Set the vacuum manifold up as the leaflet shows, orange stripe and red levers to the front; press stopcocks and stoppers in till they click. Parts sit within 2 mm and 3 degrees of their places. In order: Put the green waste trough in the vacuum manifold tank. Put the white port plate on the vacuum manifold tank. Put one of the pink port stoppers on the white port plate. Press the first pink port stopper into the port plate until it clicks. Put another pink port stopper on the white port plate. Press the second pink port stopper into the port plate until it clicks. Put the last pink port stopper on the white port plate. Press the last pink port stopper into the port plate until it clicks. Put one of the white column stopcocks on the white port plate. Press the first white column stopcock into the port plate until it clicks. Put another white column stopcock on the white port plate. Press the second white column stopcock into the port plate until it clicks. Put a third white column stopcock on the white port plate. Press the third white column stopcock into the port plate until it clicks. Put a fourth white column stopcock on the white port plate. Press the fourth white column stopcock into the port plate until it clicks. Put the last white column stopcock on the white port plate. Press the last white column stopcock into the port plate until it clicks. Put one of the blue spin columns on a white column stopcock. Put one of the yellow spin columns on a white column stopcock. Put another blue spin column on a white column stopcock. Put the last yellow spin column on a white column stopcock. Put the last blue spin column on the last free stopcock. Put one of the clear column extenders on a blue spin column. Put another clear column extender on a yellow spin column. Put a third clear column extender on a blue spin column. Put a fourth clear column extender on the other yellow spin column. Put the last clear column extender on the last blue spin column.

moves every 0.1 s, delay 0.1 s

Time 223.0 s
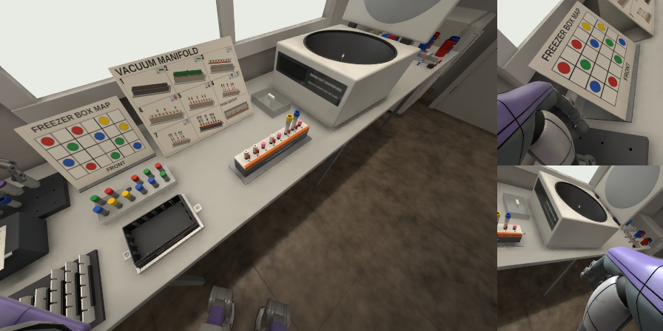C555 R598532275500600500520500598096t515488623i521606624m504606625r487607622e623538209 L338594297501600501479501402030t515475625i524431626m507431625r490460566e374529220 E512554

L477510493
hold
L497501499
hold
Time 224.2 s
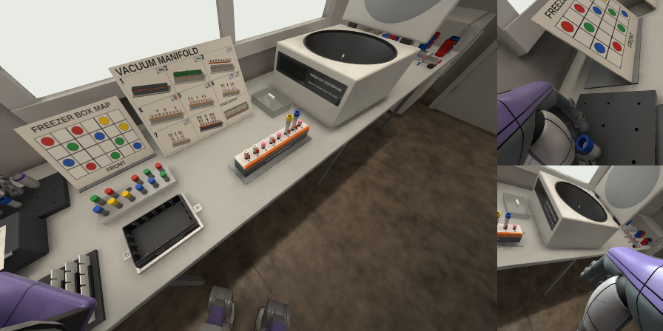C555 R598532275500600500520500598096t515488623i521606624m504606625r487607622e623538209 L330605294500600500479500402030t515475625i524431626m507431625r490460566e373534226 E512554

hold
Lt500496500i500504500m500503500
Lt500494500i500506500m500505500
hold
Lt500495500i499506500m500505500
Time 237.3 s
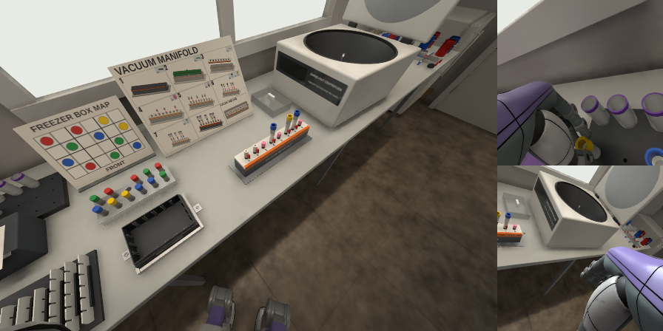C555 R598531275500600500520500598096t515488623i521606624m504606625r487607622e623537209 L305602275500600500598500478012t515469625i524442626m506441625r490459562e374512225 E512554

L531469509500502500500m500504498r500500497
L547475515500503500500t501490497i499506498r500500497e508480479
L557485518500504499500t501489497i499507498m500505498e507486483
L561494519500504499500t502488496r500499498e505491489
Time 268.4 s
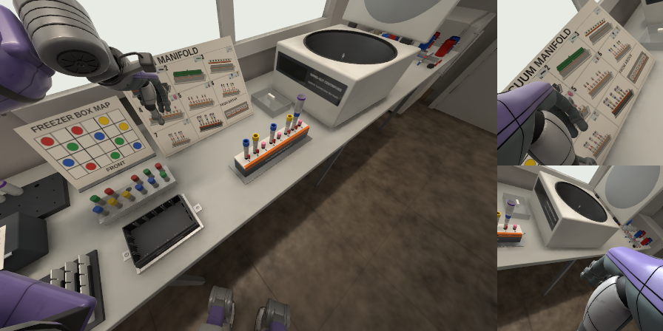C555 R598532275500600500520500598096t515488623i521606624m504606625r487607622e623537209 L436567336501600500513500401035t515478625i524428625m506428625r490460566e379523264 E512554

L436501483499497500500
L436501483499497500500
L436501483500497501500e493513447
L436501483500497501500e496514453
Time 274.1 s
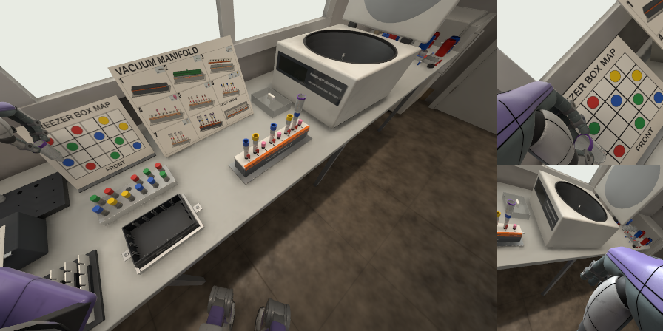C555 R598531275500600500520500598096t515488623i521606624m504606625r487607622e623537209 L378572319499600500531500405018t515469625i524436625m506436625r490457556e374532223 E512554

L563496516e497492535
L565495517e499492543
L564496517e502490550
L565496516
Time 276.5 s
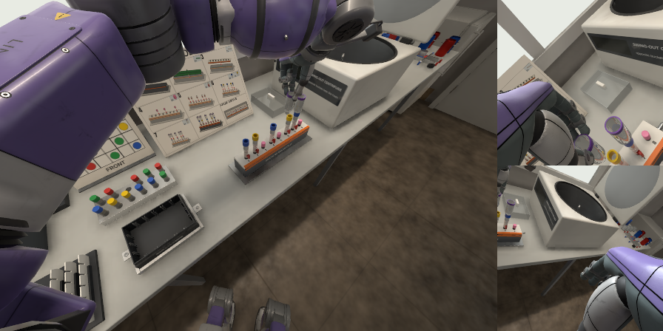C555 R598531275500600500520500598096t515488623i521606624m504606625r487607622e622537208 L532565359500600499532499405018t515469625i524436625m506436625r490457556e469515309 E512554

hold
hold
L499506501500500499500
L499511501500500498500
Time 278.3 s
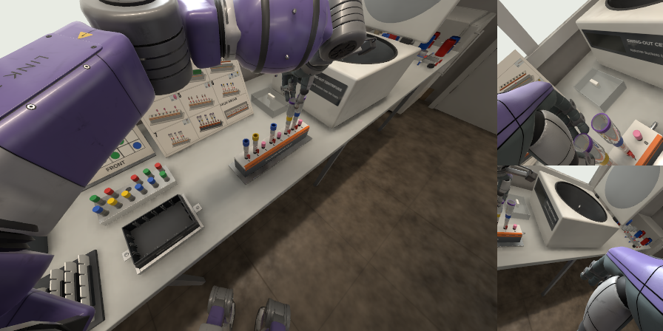C555 R598531275500600500520500598096t515488623i521606624m504606625r487607622e623537208 L532570359502600500532499405028t515474625i524432625m506432625r490458557e468519310 E512554

Lt500505499r500502506
Lt500501500r500501505
L495495499r500500504
L487488496r500500503
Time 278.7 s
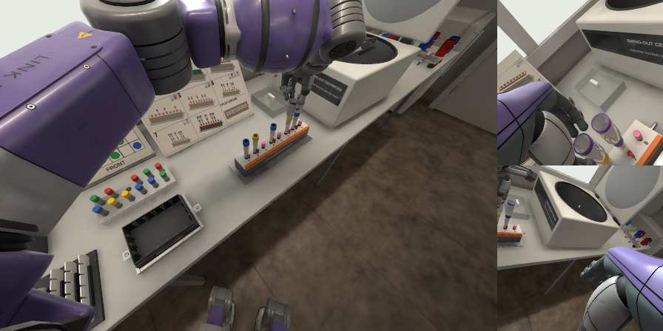C555 R598531275500600500520500598096t515488623i521606624m504606625r487607622e622537208 L531570359502600500532499405036t515479624i524428625m506428625r490460564e467518310 E512554

L471487492500499500500e469489504
L452494487e449490504
L439500484500499500500
L434504482499498500500
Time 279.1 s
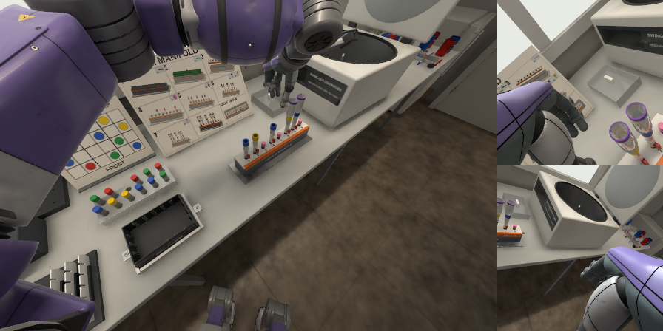C555 R598531275500600500520500598096t515488623i521606624m504606625r487607622e623537209 L514567354502600501533500406035t515478624i524428625m506428625r490460566e448515311 E512554

L434505482499498501500
L435506482e436500485
L435506482499499501500
L434505482
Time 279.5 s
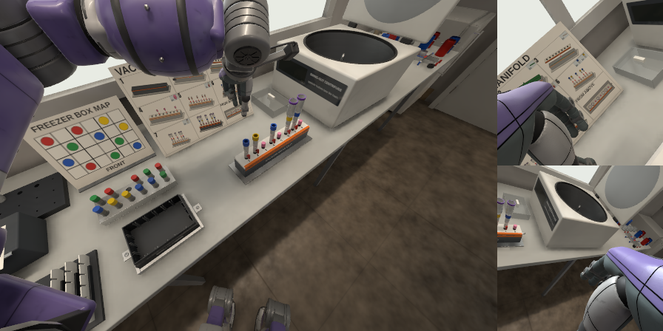C555 R598532275500600500520500598096t515488623i521606624m504606625r487607622e622538209 L486569347502600501535500406035t515478624i524428625m506428625r490460566e420516305 E512554

L435505482499498500500
L434505482e442506462
L436505482500499501500e447505457
L436505482499499501500e451508451
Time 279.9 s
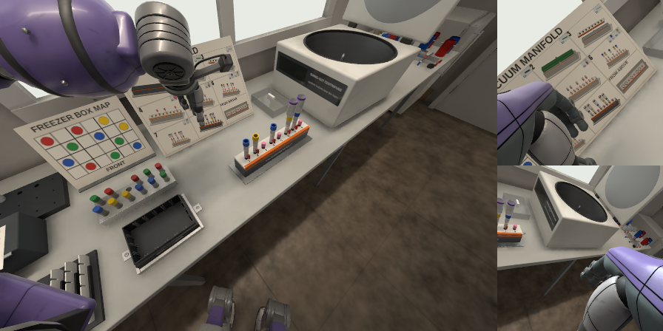C555 R598531275500600500520500598096t515488623i521606624m504606625r487607622e623537208 L459571339502600501537500407035t515478624i524428625m506428625r490460566e396519289 E512554

L436505482499498501500e454511445
L436505483e460512441
L436505483
L436505483500498500500
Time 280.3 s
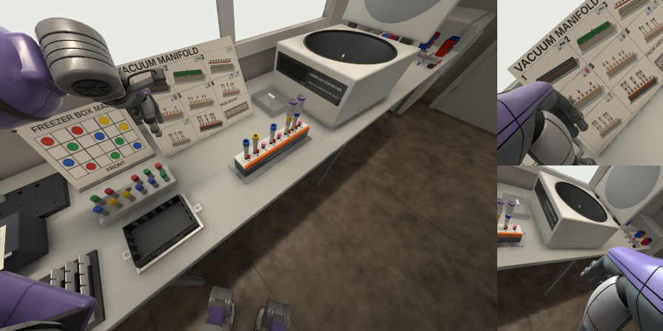C555 R598532275500600500520500598096t515488623i521606624m504606625r487607622e623538209 L432573332501600500538499408035t515478624i524428625m506428625r490460566e379524264 E512554

L434505482
L436505482500498501500e488512438
L435504482e493513440
L435505482e498512445
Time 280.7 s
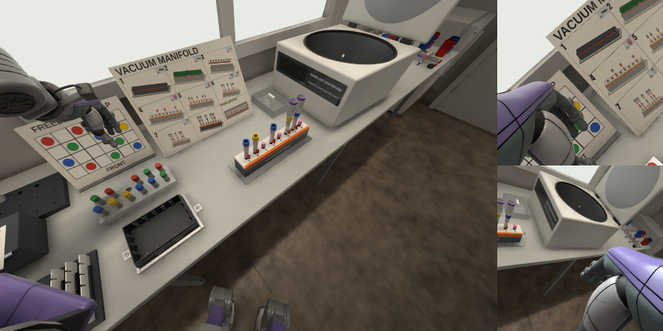C555 R598532275500600500520500598096t515488623i521606624m504606625r487607622e623537209 L404575324501600500541500409035t515478624i524428625m506428625r490460566e373529237 E512554

L436505483500499500500e502510454
L436505483500498500500e504507462
L436505482e505505467
L435505481500498501500e505503473
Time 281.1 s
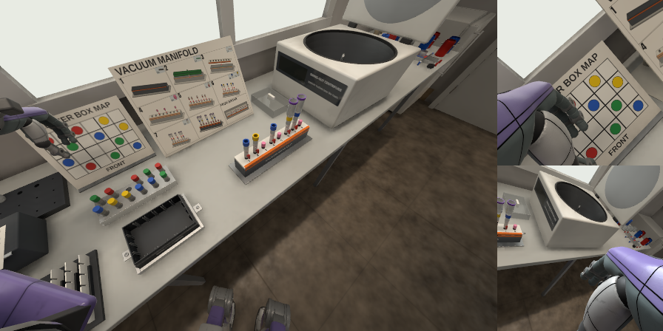C555 R598531275500600500520500598096t515488623i521606624m504606625r487607622e623537208 L377577316502600500542499409035t515478624i524428625m506428625r490460566e374532219 E512554

L435504482e504502482
L436504483500499501500e503502489
L436505483500499501500e502503493
L436506482e500502500
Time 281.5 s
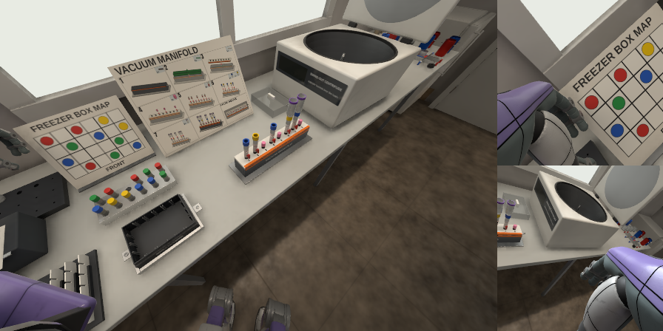C555 R598531275500600500520500598096t515488623i521606624m504606625r487607622e623537208 L350579309501600500544500410035t515478624i524428625m506428625r490460566e376534213 E512554

L435506482500499501500e499502505
L436506483500498501500e498503511
L441515484e497506517
L449529486e497507520
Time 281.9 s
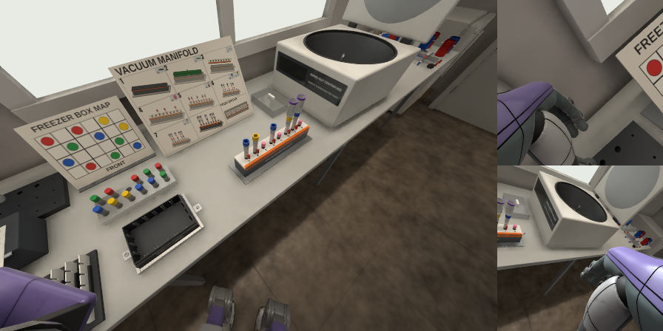C555 R598532275500600500520500598096t515488623i521606624m504606625r487607622e623537209 L324583301501600500546500411035t515478624i524428625m506428625r490460566e375535218 E512554

L464536490500499501500e498508518
L480535495e500511513
L494524499
L500512500
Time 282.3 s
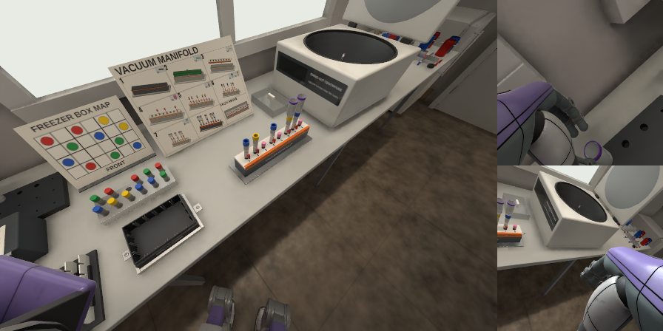C555 R598532275500600500520500598096t515488623i521606624m504606625r487607622e623537209 L314596298501600500546500411035t515478624i524428625m506428625r490460566e374539224 E512554

hold
hold
hold
L499508500
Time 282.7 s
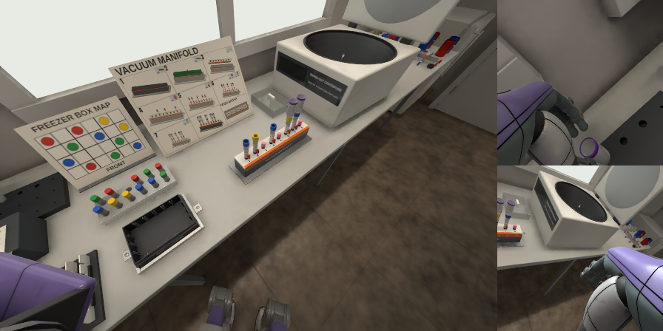C555 R598532275500600500520500598096t515488623i521606624m504606625r487607622e623537209 L314597298500600500546500411035t515478624i524428625m506428625r490460566e374539223 E512554

L499514500
L499511500
hold
hold
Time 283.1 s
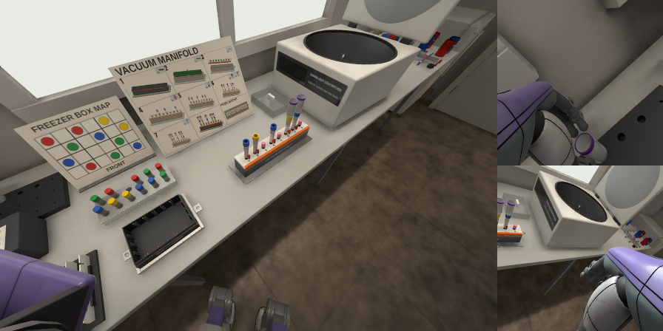C555 R598532275500600500520500598096t515488623i521606624m504606625r487607622e623537209 L313601298500600500546500411035t515478624i524428625m506428625r490460566e374541225 E512554

hold
Lt500495500i500504500m500505500
hold
Lt500495500i500504500m500505500
Lt500496500i500504500m500505500
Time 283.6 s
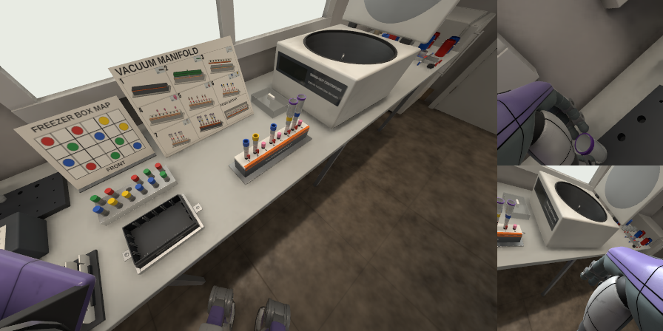C555 R598532275500600500520500598096t515488623i521606624m504606625r487607622e623537209 L314601298500600500546500411027t515474624i524432625m506433625r490460566e374541224 E512554

Lt500496500i500504500m500505500
Lt500496500i500504500m500505500
Lt500501500i500505500m500505500
Lt500497499i500501499m500501499
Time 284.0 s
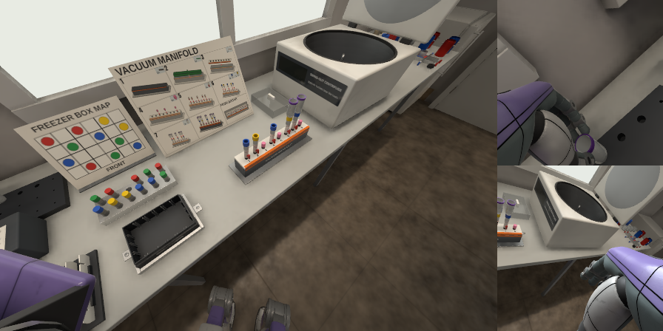C555 R598532275500600500520500598096t515488623i521606624m504606625r487607622e623537209 L314601298500600500546500411021t515472625i524436625m506437626r490460566e374541224 E512554

Lt501492498i499502499m500502498r500500498
Lt501486496i499502499m500502498r500500497
L501494501i499504499m500504498
L501482501i499505499r500500497
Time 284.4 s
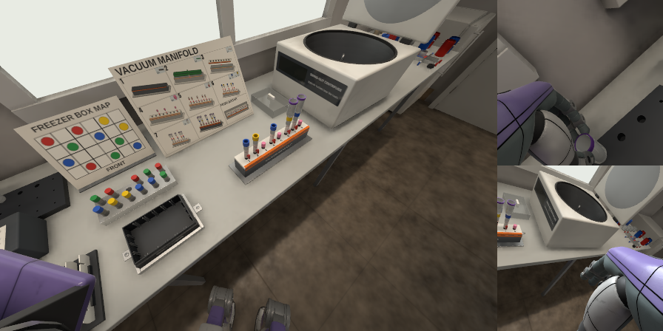C555 R598532275500600500520500598096t515488623i521606624m504606625r487607622e623537209 L314600298500600500546500411019t515470624i524435625m506437625r490460563e374540224 E512554

L510471502t501491498m500506498r500500497
L526465506
L543470510t500491498i499506498r500500497e503491476
L556480513e504494477
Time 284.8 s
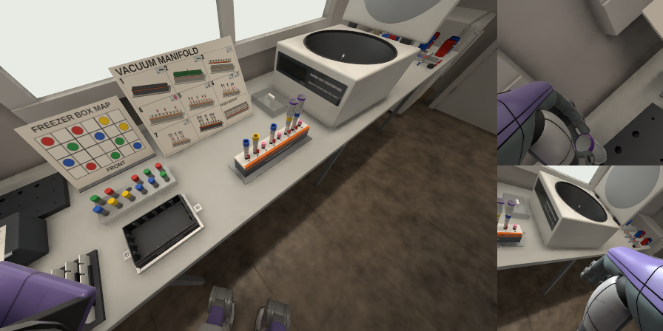C555 R598532275500600500520500598096t515488623i521606624m504606625r487607622e623537209 L324588301500600500546500411019t515470624i523436625m506437625r490460560e375536217 E512554

L562489515e503496484
L565492516m500504499r500499498e502495490
L565493516e501496495
L565494515e499496503
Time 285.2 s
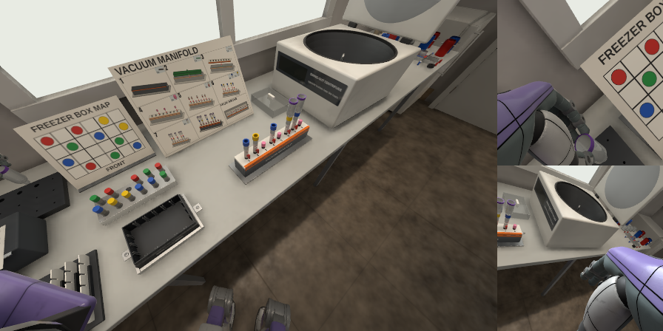C555 R598532275500600500520500598096t515488623i521606624m504606625r487607622e623537209 L350583307499600500547501411019t515470624i523436625m506437625r490459558e376534212 E512554

L565494516r500499499e498499508
L565493516e496498515
L563493516e495496521
L564493515499499499500i500504499m500505498r500499499e494497529
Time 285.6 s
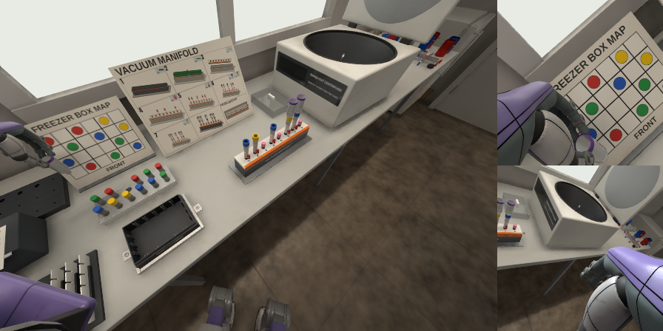C555 R598531275500600500520500598096t515488623i521606624m504606625r487607622e623537208 L377580314499600500546501411019t515470624i523436625m506437625r490458557e375532217 E512554

L563493515e494496535
L564493515e496495544
L563493515
L565493516
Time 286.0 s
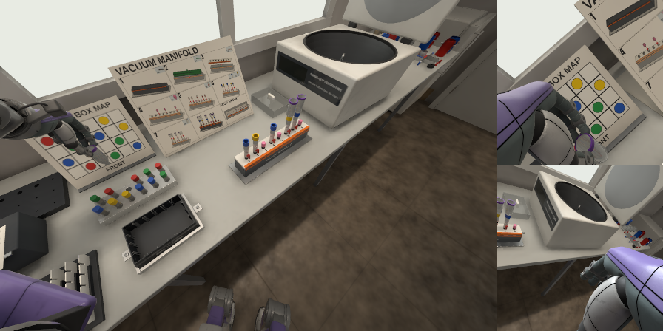C555 R598531275500600500520500598096t515488623i521606624m504606625r487607622e623537209 L403577320500600500547500412019t515470624i524436625m506437625r490457556e373530235 E512554

L565494516
L564493515
L563493515
L564493515
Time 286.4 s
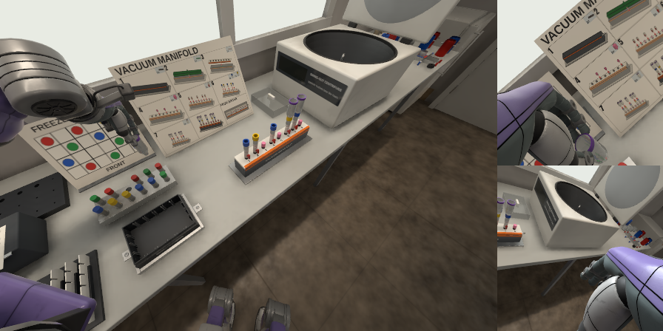C555 R598532275500600500520500598096t515488623i521606624m504606625r487607622e623537209 L431574327500600500547500412019t515470624i524436625m506437625r490457556e379525263 E512554

L564493516e538485566
L565493515e546484563
L564492515e551485555
L563493515e554488547
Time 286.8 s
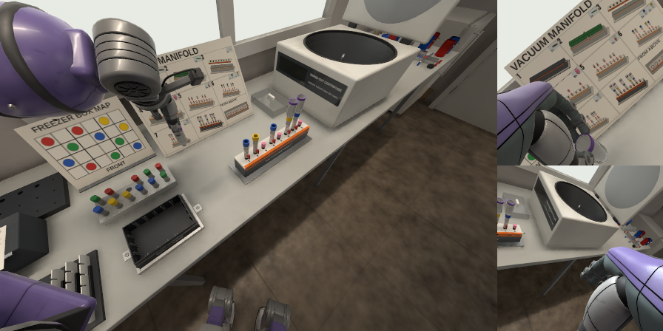C555 R598532275500600500520500598096t515488623i521606624m504606625r487607622e623537208 L457572333500600499548499412019t515470624i524436625m506437625r490457556e397519289 E512554

L565492516e559490543
L564493515e560493536
L565493514e562494529
L564493515501500499500e563495523
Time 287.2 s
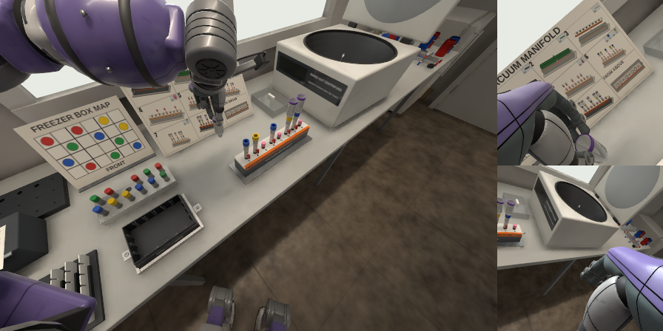C555 R598531275500600500520500598096t515488623i521606624m504606625r487607622e623537208 L484568340500600499548499412019t515470624i524436625m506437625r490457556e422515305 E512554

L563493515e562496517
L561493514e562497511
L553494512500500500500e554498506
L540496509e541499502
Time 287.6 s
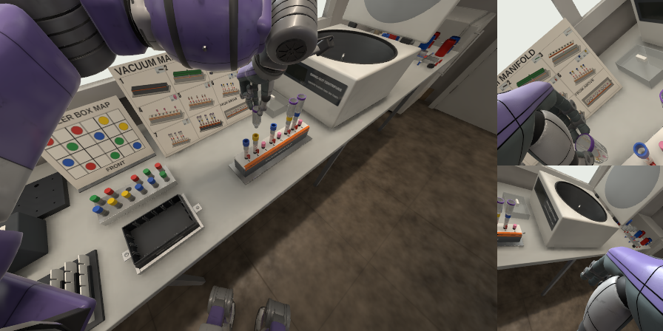C555 R598531275500600500520500598096t515488623i521606624m504606625r487607622e622537208 L509566346500600499548499412019t515470624i524436625m506437625r490457556e447513311 E512554

L527497507
L516498505
L510499503
L504500501501500499500
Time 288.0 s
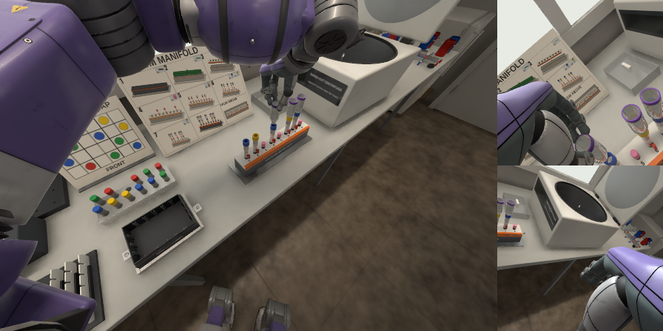C555 R598531275500600500520500598096t515488623i521606624m504606625r487607622e623537208 L518565348500600499548499412019t515470624i524436625m506437625r490457556e456513310 E512554

hold
hold
hold
hold
L499505500499500501500
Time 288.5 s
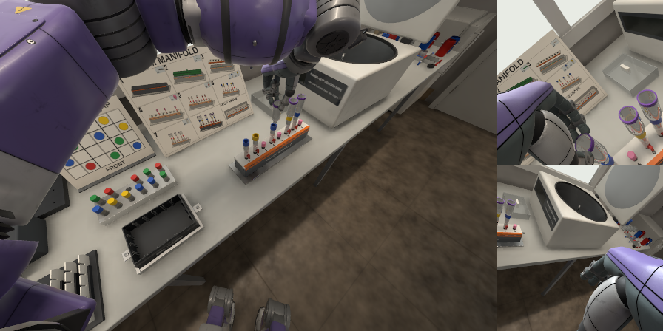C555 R598531275500600500520500598096t515488623i521606624m504606625r487607622e623537208 L518565348501600500548500412019t515470624i524436625m506437625r490457556e456514310 E512554

L497511500
L498514500499500501500
L499512500
L500507500
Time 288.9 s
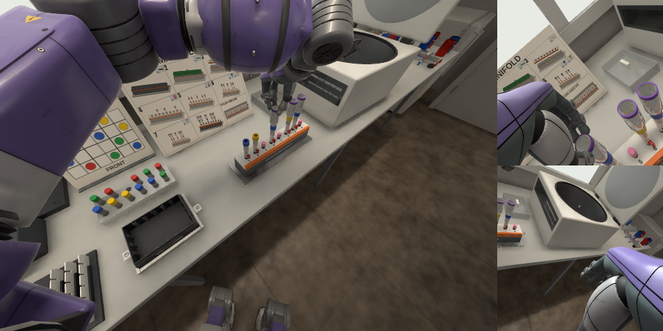C555 R598531275500600500520500598096t515488623i521606624m504606625r487607622e623537208 L518569348499600499548499412019t515470624i524436625m506437625r490457556e456516311 E512554

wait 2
Lt501492498i499503499m500504498
Lt500497500i500501500m500501500
Lt500501500i500499500m500499500
Lt500501500i500499500m500499500
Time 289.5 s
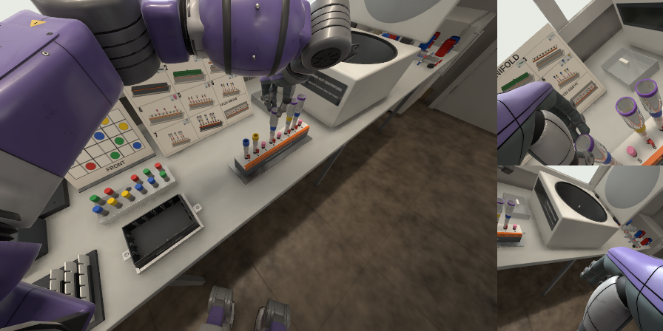C555 R598531275500600500520500598096t515488623i521606624m504606625r487607622e623537209 L518570348499600499548499412020t515471624i524435625m507437625r490457556e456516311 E512554

Lt500502500i500498500m500498500
Lt500502500i500497500m500497500
Lt500506500i500494500m500493500r500501502
Lm500493500r500501505
